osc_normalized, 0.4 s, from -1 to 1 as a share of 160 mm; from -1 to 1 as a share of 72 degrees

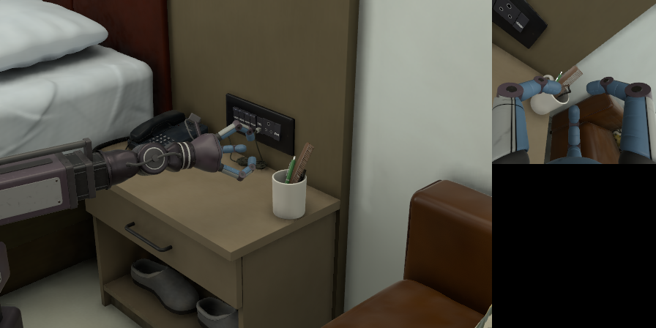R 423 -616 677, 49 -87 -11, -80 -49 34, 42, tips 0 -30 133, 25 14 133, -25 14 132. Camera -1244 -699 1431, 90 5 -43, 5 -100 -1

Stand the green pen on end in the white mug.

[-0.036, 0.072, -0.001, 0.000, 0.000, 0.000, 0.35, 0.000, 0.000, 0.000, 0.000, 0.000, 0.000, 0.000, 0.000, 0.000]
